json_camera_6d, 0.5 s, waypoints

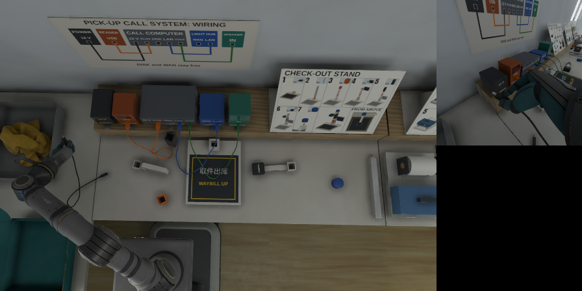R -540 -8 1094, -29 -46 84, 92 -38 11, 2, tips 13 28 104, 14 47 105, 6 38 53. Base. Camera 1314, 0 -22 -98
{"arm": {"position": [-0.540, -0.008, 1.094], "rotation": [-0.271, -0.801, -0.533, 0.919, -0.381, 0.105], "gripper": 0.002, "thumb": [0.013, 0.028, 0.104], "index": [0.014, 0.047, 0.105], "middle": [0.006, 0.038, 0.053]}, "base": [0.000, 0.000, 0.000]}

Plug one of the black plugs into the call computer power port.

{"arm": {"position": [-0.483, -0.026, 1.176], "rotation": [0.077, -0.922, -0.379, 0.948, -0.051, 0.315], "gripper": 0.000, "thumb": [0.013, 0.035, 0.103], "index": [0.015, 0.040, 0.103], "middle": [0.006, 0.038, 0.054]}, "base": [0.000, 0.000, 0.000]}
